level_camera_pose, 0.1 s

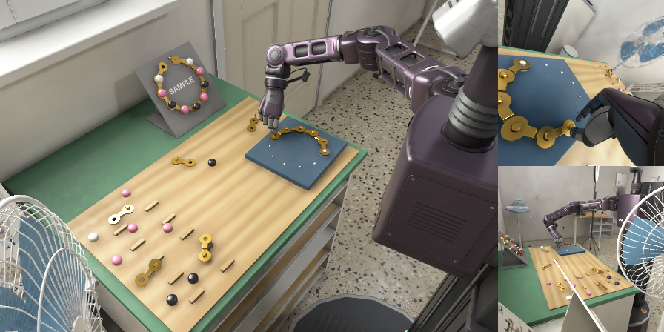R 72 739 876, 0 100 0, -24 0 -97, 5, tips 13 27 104, 13 50 105, 6 38 53, -9 35 47, -18 35 43. Base. Camera 793, 0 71 70, 100 0 0
R518685469500600500476500403005t500500500i500500500m500500500r500500500l500500500 B500500500

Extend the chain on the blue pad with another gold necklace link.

R518681469500600500476500403007t500499500i500503500m500499503r500500501l500499503
